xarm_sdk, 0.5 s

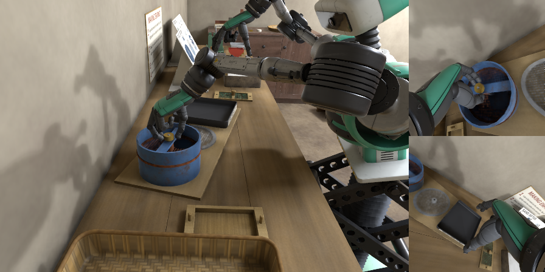R 474 -151 267, 0 0 -100, 100 0 0, 96, tips 15 -12 123, 24 105 124, 6 106 125, -10 40 67, -22 39 60. L 598 205 118, 1 1 -100, -96 -27 -1, 29, tips 14 -25 124, 24 -69 125, 6 -69 125, -10 -40 62, -21 -39 56. Base. Camera 391 866 486, 15 -87 -48, -98 -18 2
right.set_servo_cartesian([473.6, -151.0, 267.0, -179.9, 0.0, 90.0])
right.set_gripper_position(850)
right.move_thumb(15.0, -12.3, 123.0)
right.move_index(23.7, 105.4, 124.3)
right.move_middle(6.1, 106.3, 125.3)
right.move_ring(-10.2, 40.5, 66.7)
right.move_little(-21.6, 39.2, 59.8)
left.set_servo_cartesian([598.3, 204.8, 118.1, -179.6, 0.4, -74.5])
left.set_gripper_position(258)
left.move_thumb(14.4, -24.8, 123.9)
left.move_index(23.7, -69.0, 125.2)
left.move_middle(6.2, -68.7, 125.0)
left.move_ring(-10.0, -40.5, 62.4)
left.move_little(-21.3, -39.1, 56.4)
base.move(0.0, 0.0, 0.0)

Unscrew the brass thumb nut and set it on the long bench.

right.set_servo_cartesian([473.9, -151.0, 266.8, -179.9, 0.0, 90.0])
right.move_thumb(14.9, -12.0, 123.1)
right.move_index(23.1, 105.6, 124.3)
right.move_middle(5.9, 106.3, 125.3)
right.move_ring(-10.2, 40.5, 66.4)
right.move_little(-20.8, 38.8, 59.5)
left.set_servo_cartesian([600.8, 205.3, 118.3, -179.8, 0.2, -129.6])
left.set_gripper_position(255)
left.move_thumb(14.6, -25.1, 123.1)
left.move_index(23.7, -69.2, 125.1)
left.move_middle(6.2, -68.3, 125.0)
left.move_ring(-9.9, -40.4, 65.9)
left.move_little(-21.5, -38.9, 59.8)
